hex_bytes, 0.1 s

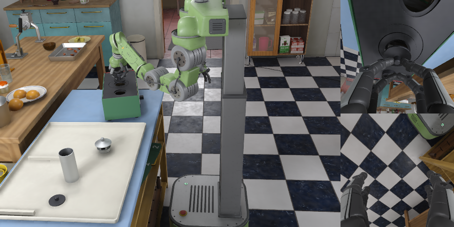R 149 1032 2223, 0 100 0, -76 0 -65, 126, tips 18 -74 147, 18 74 147, -18 74 147, -18 -74 147. L -334 791 1877, -16 91 39, -92 0 -38, 10, tips 18 12 146, 18 -14 146, -18 -6 143, -18 6 143. Base. Camera 1756, -3 49 87, 100 5 0

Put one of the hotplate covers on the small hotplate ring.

800800800800800800000800800800800800800800800800800800800800800800800800800FFF800800800800800800800800800800800800800800800
